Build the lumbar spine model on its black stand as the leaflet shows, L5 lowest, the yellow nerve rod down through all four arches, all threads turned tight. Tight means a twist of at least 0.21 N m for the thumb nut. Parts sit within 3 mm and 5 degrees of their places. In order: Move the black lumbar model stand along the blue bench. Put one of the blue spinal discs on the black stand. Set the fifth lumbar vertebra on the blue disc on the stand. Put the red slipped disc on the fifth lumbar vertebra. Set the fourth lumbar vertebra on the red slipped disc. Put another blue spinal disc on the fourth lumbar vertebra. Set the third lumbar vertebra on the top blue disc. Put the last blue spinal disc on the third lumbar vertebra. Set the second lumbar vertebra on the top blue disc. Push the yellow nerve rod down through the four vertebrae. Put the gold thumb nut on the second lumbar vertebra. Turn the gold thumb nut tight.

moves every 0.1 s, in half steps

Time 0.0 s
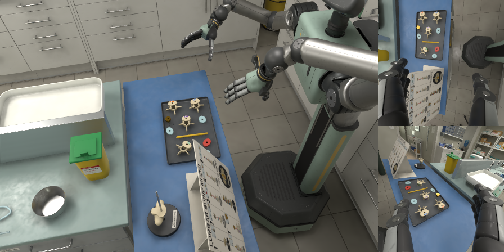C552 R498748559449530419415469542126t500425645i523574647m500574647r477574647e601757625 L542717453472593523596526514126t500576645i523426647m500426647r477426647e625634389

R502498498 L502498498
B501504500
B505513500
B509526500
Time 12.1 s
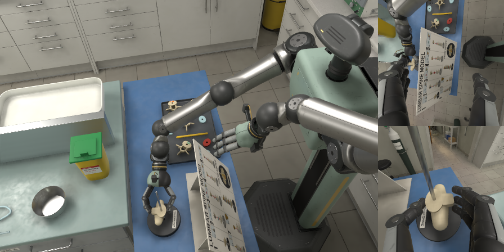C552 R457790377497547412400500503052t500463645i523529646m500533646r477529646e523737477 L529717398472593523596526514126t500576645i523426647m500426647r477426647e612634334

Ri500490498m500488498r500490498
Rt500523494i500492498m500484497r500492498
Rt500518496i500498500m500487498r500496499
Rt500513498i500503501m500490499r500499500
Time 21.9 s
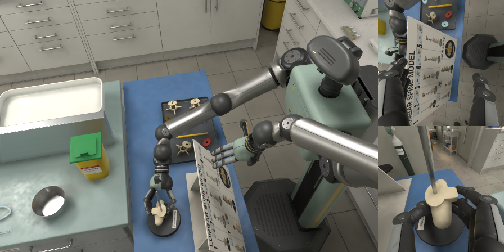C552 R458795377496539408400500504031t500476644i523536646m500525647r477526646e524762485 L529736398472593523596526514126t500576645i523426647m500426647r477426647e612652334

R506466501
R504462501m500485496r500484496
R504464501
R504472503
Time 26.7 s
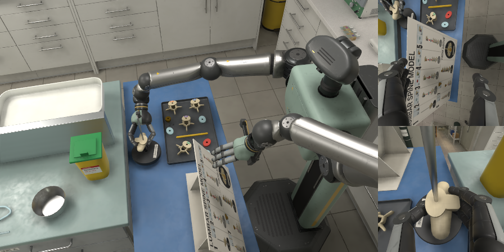C552 R434790455502550413400493493031t500477644i523523644m500525647r477524647e514733509 L529736398472593523596526514126t500576645i523426647m500426647r477426647e612653334

R507490535
R507490530
R506490523
R507490517
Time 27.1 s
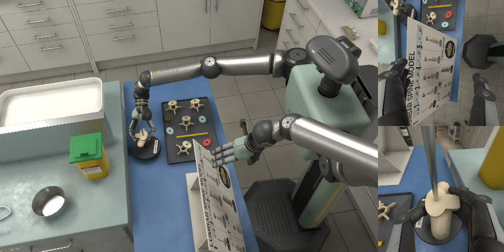C552 R434791461502550413400493493031t500477644i523523644m500525647r477524647e514733512 L529736398472593523596526514126t500576645i523426647m500426647r477426647e612653334

R508490511
R507488507
R507486505
hold
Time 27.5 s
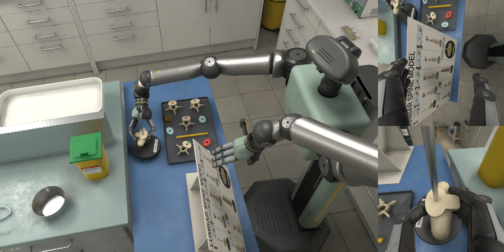C552 R434791462503550413400493493031t500477644i523523644m500525647r477524647e514733512 L529736398472593523596526514126t500576645i523426647m500426647r477426647e612653334

hold
hold
hold
R510488502
R512488500
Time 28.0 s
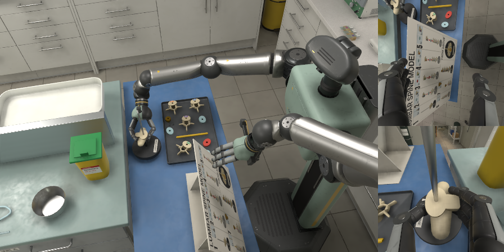C552 R434791462502550413400493493031t500477644i523523644m500525647r477524647e514733513 L529736398472593523596526514126t500576645i523426647m500426647r477426647e612653334

hold
hold
hold
R510490502502500500500
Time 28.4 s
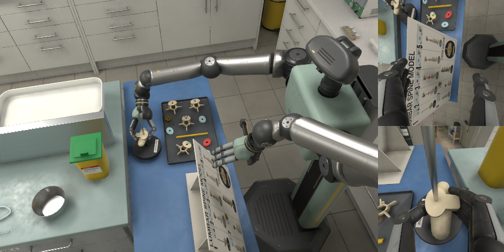C552 R434791462502550413400493493031t500477644i523523644m500525647r477524647e514733513 L529736398472593523596526514126t500576645i523426647m500426647r477426647e612653334

R510492500504500501500
R512496500506500501500
R512496500508500503500
R512498502
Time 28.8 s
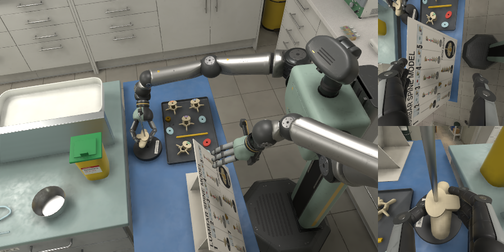C552 R435793461502554416401492493031t500477644i523523644m500525647r477524647e514733513 L529736398472593523596526514126t500576645i523426647m500426647r477426647e612653334

R510496502
R510496502
R508494501502500500500
R508494503
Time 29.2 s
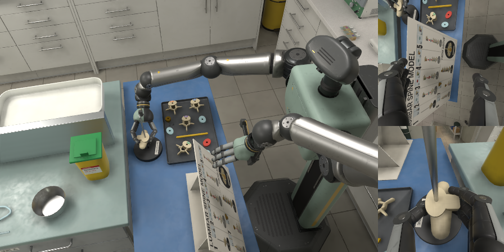C552 R435795461502554416401492493030t500477644i523523644m500525647r477524647e514734513 L529736398472593523596526514126t500576645i523426647m500426647r477426647e612653334

R510494504
hold
R508502501t500518493i500498500m500488497r500489497
Rt500506498i500499500m500496499r500496499
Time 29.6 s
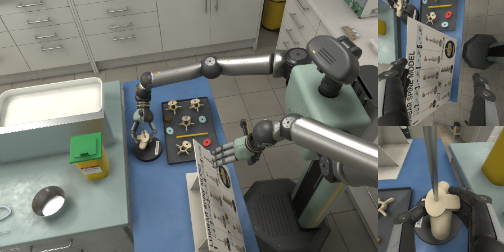C552 R435795461501554416401491493030t500477644i523523644m500526647r477524647e514734513 L529736398472593523596526514126t500576645i523426647m500426647r477426647e612653334

Rt500499500i500500499m500500501r500501500
Ri500500499m500501500
Rt500499500i500501500
Rt500499500m500500499r500501500
Rt500497500i500503501m500502500r500503500
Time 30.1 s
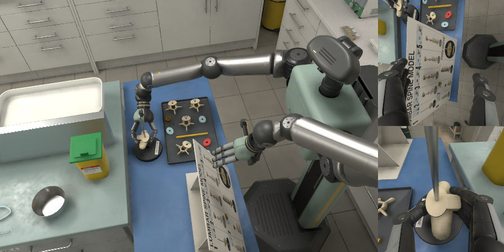C552 R435795461502554416401492493035t500475644i523526645m500528647r477527647e514734513 L529736398472593523596526514126t500576645i523426647m500426647r477426647e612653334

Rt500491500i500508501m500506499r500507500
Rt500488500i500514501m500510499r500510499
Rt500487501i500518501m500512499r500510500
Rt500487501i500514501m500510500r500510500
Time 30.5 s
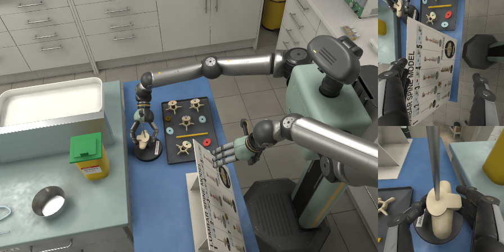C552 R436795461502554416401492493057t500464645i523541646m500539646r477537647e514734513 L529736398472593523596526514126t500576645i523426647m500426647r477426647e612653334

Rt500487500i500512500m500509500r500510500
Rt500489500i500508500m500508500r500509500
Rt500492500i500504500
Ri500501500
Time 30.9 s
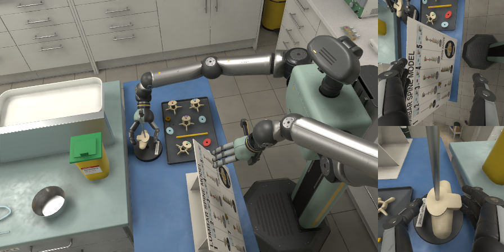C552 R436795461502554416401492493077t500452645i523550646m500547647r477547647e514734513 L529736398472593523596526514126t500576645i523426647m500426647r477426647e612653334

Ri500499500
Ri500498500r500501500
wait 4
R502500500
hold
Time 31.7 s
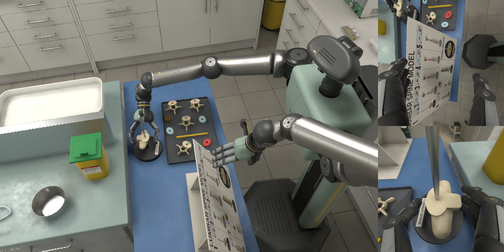C552 R435796461502554416401492493079t500451645i523548646m500548646r477548647e514735512 L529736398472593523596526514126t500576645i523426647m500426647r477426647e612653334

hold
R504496501
hold
hold
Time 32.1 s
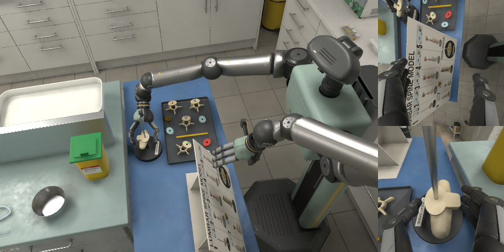C552 R435796461502554416401492493079t500451645i523548646m500548646r477548647e514735512 L529736398472593523596526514126t500576645i523426647m500426647r477426647e612653334

R506498503
R505496509
R505494521
R505492533
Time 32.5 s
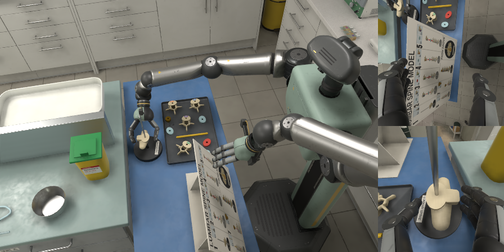C552 R435795464502554416401492493079t500451645i523548646m500548646r477548647e514734513 L529736398472593523596526514126t500576645i523426647m500426647r477426647e612653334

R505488545
R503482555
R509476560
R514472563
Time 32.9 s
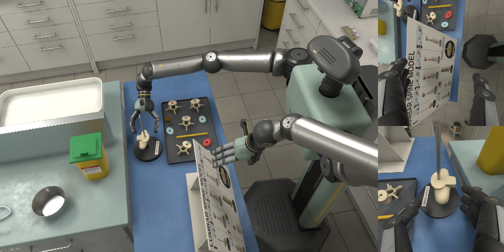C552 R436791476501555416401492493079t500451645i523548646m500548646r477548647e515732519 L529736398472593523596526514126t500576645i523426647m500426647r477426647e612653334

R523466556e508476542
R531466549e509476544
R529470535e510480538
R523480524
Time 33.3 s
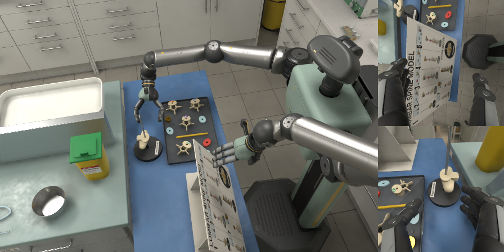C552 R441785486501554416401492493079t500451645i523548646m500548646r477548647e517727530 L529735399472593523596526514126t500576645i523426647m500426647r477426647e612653334

R515486510
hold
hold
hold
hold
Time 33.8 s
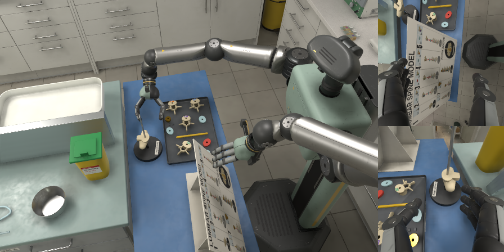C552 R441784487501554416401492493079t500451645i523548646m500548646r477548647e518726532 L529736398472593523596526514126t500576645i523426647m500426647r477426647e612652334

R517498493499498504500t500502500i500497500m500497500r500498500
R533498483497492508500t500506500i500493500m500493500r500494500
R557498475496484512500t500509500i500490500m500490500r500491500
R574498465497480516500t500510500i500489500m500489500r500489500
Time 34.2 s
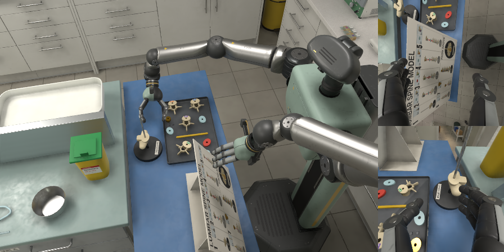C552 R448784484504553415402487487069t500455645i523542646m500542646r477543647e522728539 L529736398472593523596526514126t500576645i523426647m500426647r477426647e612652334

R587498461497480518500t500508500i500495500m500495500r500490500
R592500458497480516500t500504500i500495500m500495500r500495500
R594506454498484512500t500504500i500496500m500496500r500496500e551534561
R592510454497490506500t500503499i500499500m500499500r500498500
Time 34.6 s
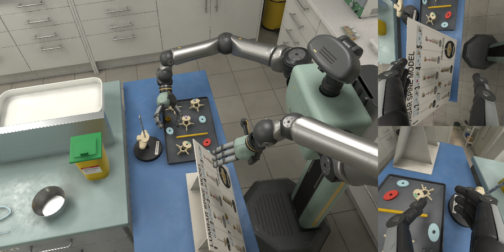C552 R466785475509554416407475474055t500462645i523535646m500535647r477534647e534737556 L529735399472593523596526514126t500576645i523426647m500426647r477426647e612652334

R592514454497494504500t500512498i500495500m500495500r500494499
R590516456497496504500t500502500i500498500m500498500r500499500
R592516454497496504500t500506499i500496499m500496499r500497499
R590516456497496504500t500498500i500501500m500501500r500502500
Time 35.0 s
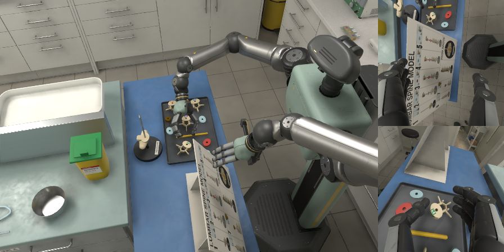C552 R486789465510553416409472471046t500468645i523532646m500532646r477531646e544744565 L529735399472593523596526514126t500576645i523426647m500426647r477426647e612652334

R584520459498496502500t500498500i500501500m500501500
R574526465498496502500
R559534471499496504500e517512509
R542538480499496504500
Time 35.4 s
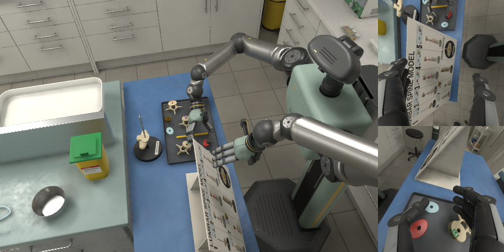C552 R502795457511553416410469469048t500466644i523533646m500532646r477532646e550748569 L529735398472593523596526514126t500576645i523426647m500426647r477426647e612652334

R526528488
R517520493
R509510497500498500500
hold
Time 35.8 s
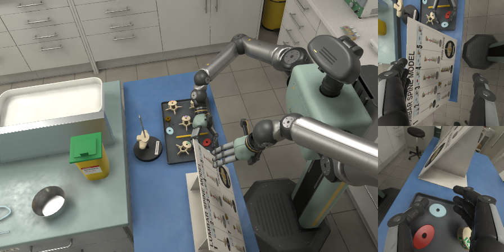C552 R505800455512552416411469468049t500466644i523533646m500533646r477532646e551750569 L529736398472593523596526514126t500576645i523426647m500426647r477426647e612652334

hold
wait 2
R500500498
hold
R500498500
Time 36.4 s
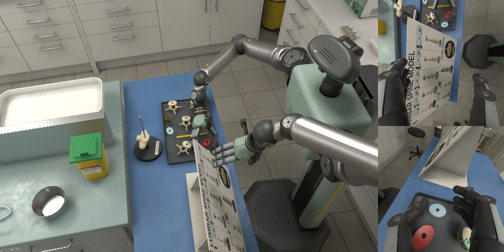C552 R505800455513552416411469467049t500466644i523533646m500533646r477532646e551750568 L529736398472593523596526514126t500576645i523426647m500426647r477426647e612652334

hold
hold
hold
R502506500
R502514500
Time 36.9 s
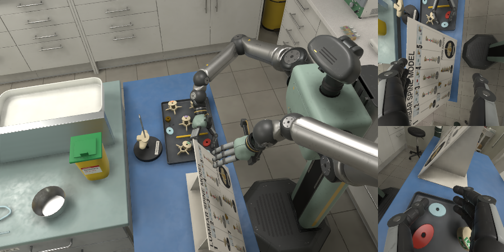C552 R505801455513552416411469467049t500466644i523533646m500533646r477532646e551750568 L529735398472593523596526514126t500576645i523426647m500426647r477426647e612652334

R502524500500502500500
R502532500
R504532501
R502528498
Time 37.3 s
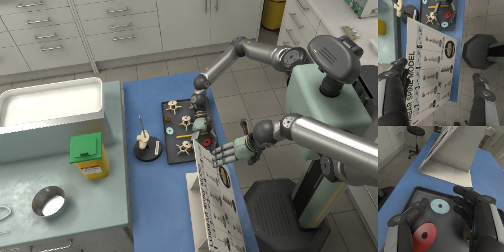C552 R505807456512552416411469468049t500466644i523533646m500533646r477532646e551752568 L529735398472593523596526514126t500576645i523426647m500426647r477426647e612652334

R502518498
R502510500
Rt500499501
Rt500500501i500499500m500499500r500499500
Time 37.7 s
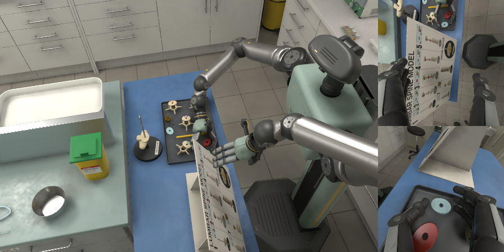C552 R505809455512552415410469468047t500468644i523533646m500533646r477532646e551753567 L529735398472593523596526514126t500576645i523426647m500426647r477426647e612652334

Rt500503501i500495500m500495500r500495500
Rt500504500i500492500m500492500r500492500
Rt500504500i500496500m500495500r500495500
Rt500504500i500496500m500496500r500496500
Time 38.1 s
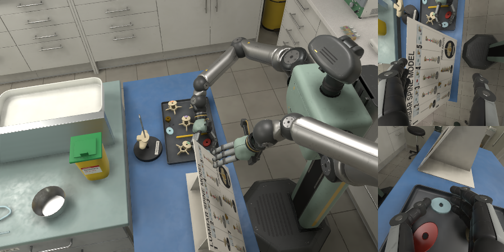C552 R505809456513552415410469468038t500471644i523527646m500526646r477528647e551753567 L529736398472593523596526514126t500576645i523426647m500426647r477426647e611652334

Rt500499500i500499500m500499500r500500501
Rt500501500r500498500
hold
Rr500496499
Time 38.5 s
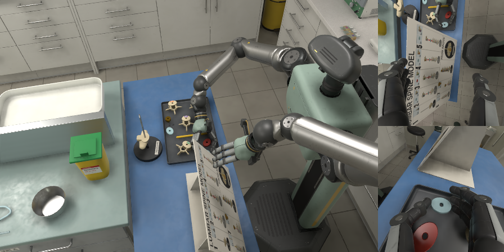C552 R505809456512552415410469468036t500471644i523526646m500525646r477528647e551753567 L529735398472593523596526514126t500576645i523426647m500426647r477426647e611652334

hold
Rr500497499
Rt500502500
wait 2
R500502500
R500498500
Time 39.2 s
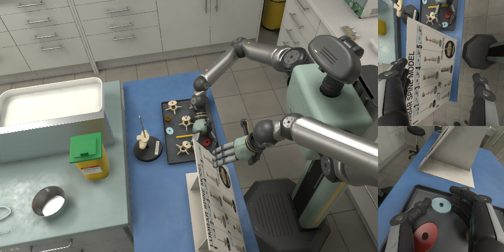C552 R505809456512552415410469468036t500472644i523526646m500525646r477528647e551753567 L529735398472593523596526514126t500576645i523426647m500426647r477426647e611652334

R500486500
R502472500
R502458498
R502456498
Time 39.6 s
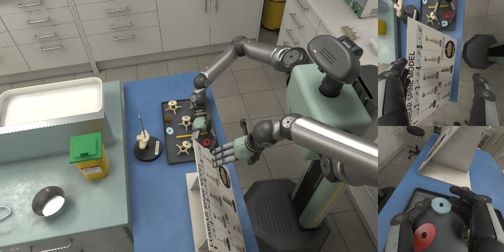C552 R505804456512552416410469468036t500471644i523526646m500525646r477528647e551751568 L529735398472593523596526514126t500576645i523426647m500426647r477426647e612652334

R502464498
R500474500
R502488500
hold
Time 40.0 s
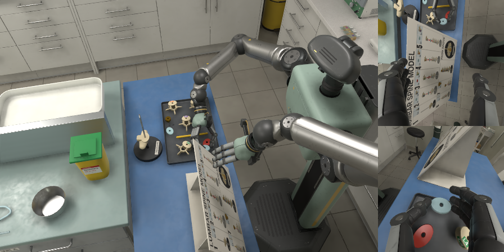C552 R505798456512552416411469468036t500471644i523526646m500525646r477528647e551750569 L529735398472593523596526514126t500576645i523426647m500426647r477426647e612652334

hold
R502498500
R502492500e498490500 L502494498
R502484498e498480500 L502484498e496484501
R502474498e498474500 L502474500e496474501
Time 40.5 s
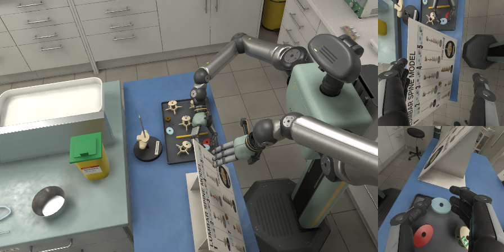C552 R505797456512552416411469468036t500471644i523526646m500525646r477528647e551747569 L529734398472593523596526514126t500576645i523426647m500426647r477426647e612651334

R502464498e500466500 L504464501e496466501
R502456500e500460500 L504456499e498460502
R502446500e500456500 L502448498e502456502
R502448498e500456500 L502450500e500456502
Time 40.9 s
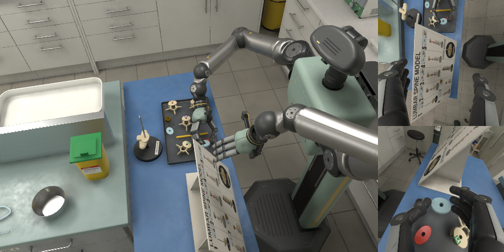C552 R505787456512552416411469468036t500471644i523526646m500525646r477528647e551739569 L529725398472593523596526514126t500576645i523426647m500426647r477426647e612643334

R502456498e498458500 L502456500e498458502
R502460500e498462498 L502460498e496460501
R500458500e500462500 L502458498e498458502
R502456498e498460500 L502456500e498458502
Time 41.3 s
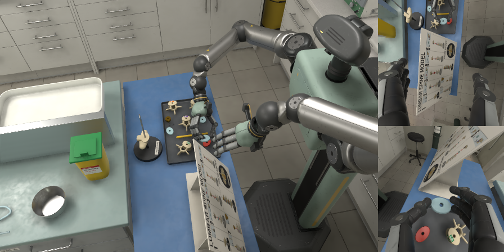C552 R505778456512552416411469468036t500471644i523526646m500525646r477528647e551730569 L529715398472593523596526514126t500576645i523426647m500426647r477426647e612634335

R504458499e498460500 L502458500e496460501
R504462501e500462500 L504462499e496460499
R502460500e500460498 L504460499e496458499
R500456498e498458498 L502456498e496456501
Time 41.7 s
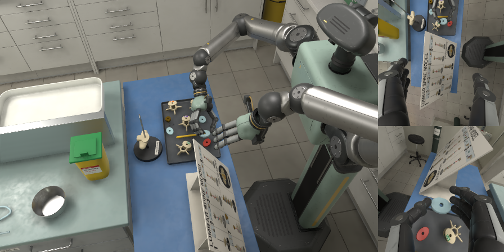C552 R505769456512552416411469468036t500471644i523526646m500525646r477528647e551721569 L529707398472593523596526514126t500576645i523426647m500426647r477426647e612625334

R502454498e498458498 L502456500e496456501
R502456498e500458500 L502456500e496456501
R502460500e500460500 L504458499e496458501
R502456500e500458500 L502456498e498458502
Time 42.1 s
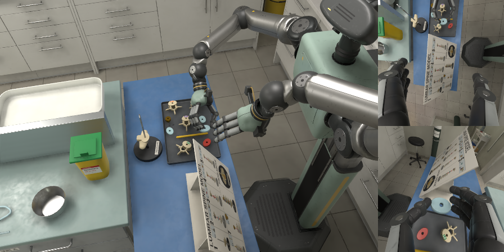C552 R505760456512552416411469468036t500471644i523526646m500525646r477528647e551712569 L529697398472593523596526514126t500576645i523426647m500426647r477426647e612616334

R502458498e500460500 L502460498e496460501
R502458498e498462498 L504460501e496460501
R502460498e500462498 L504462501e496460501
R502460500e500462500 L502460498e496460501
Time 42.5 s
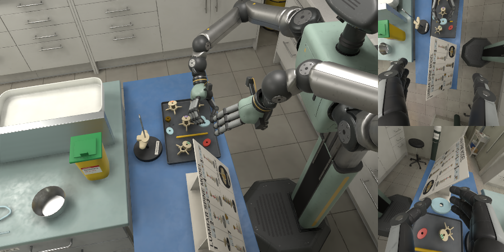C552 R505751455512552416411469468036t500471644i523526646m500525646r477528647e551703569 L529688399472593523596526514126t500576645i523426647m500426647r477426647e612607334

R502462500e500462500 L502460498e496460501
R502466500e500462498 L502466498e494460499
R504476499e498468498 L504476499e490464498
R502486498 L504486501e492478501
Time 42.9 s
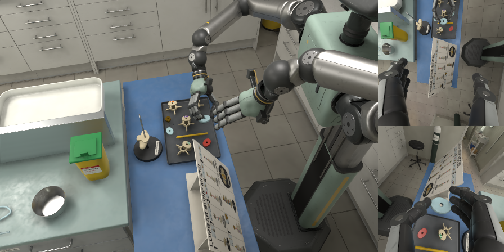C552 R505744456512552416411469468036t500471644i523526646m500525646r477528647e551695569 L529681398472593523596526514126t500576645i523426647m500426647r477426647e612599334

hold
hold
hold
hold
hold
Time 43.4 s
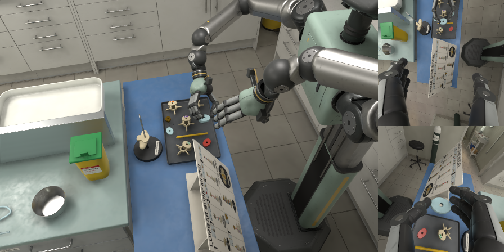C552 R505744456512552416411469468036t500471644i523526646m500525646r477528647e551694569 L529681399472593523596526514126t500576645i523426647m500426647r477426647e612598334

R498496500500506502500
R488496500500512502500
R477496502500522500500
R469494503500530500500
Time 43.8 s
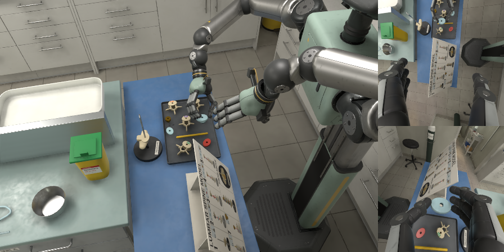C552 R501744456504552415408468477036t500471644i523526646m500525646r477528647e553695570 L529681399472593523596526514126t500576645i523426647m500426647r477426647e612598334

R465494503500534500500
R461494502500536500500
R459494502500538502500
R457494503500538502500
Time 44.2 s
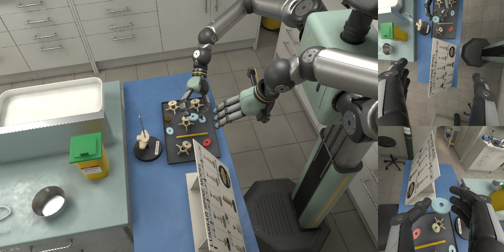C552 R492743456481552417405468501036t500471644i523526646m500525646r477528647e556695572 L529681399472593523596526514126t500576645i523426647m500426647r477426647e612598334

R459492502500538502500
R461494502500538500500
R459494502500538500500
R459494502500538502500
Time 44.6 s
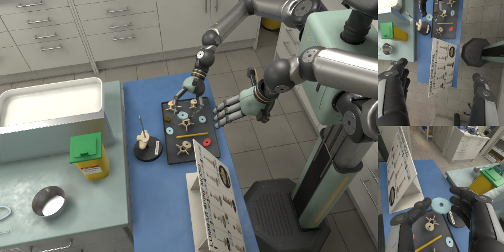C552 R482742457459552425409468528036t500471644i523526646m500525646r477528647e557698572 L529681399472593523596526514126t500576645i523426647m500426647r477426647e612598334

R460494500500538502500
R458494499500538502500
R457494501500538500500e477514478
R459494502500536500500
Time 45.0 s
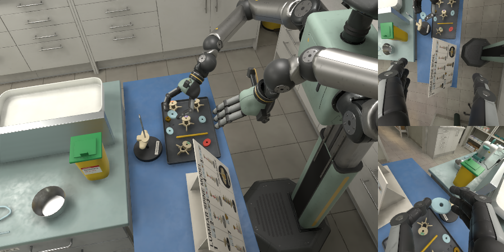C552 R472741458439552440421469553036t500471644i523526646m500525646r477528647e554701568 L529681399472593523596526514126t500576645i523426647m500426647r477426647e612598334

R458494499502538502500
R458496499502538500500
R458494499500538500500
R457494501500538502500
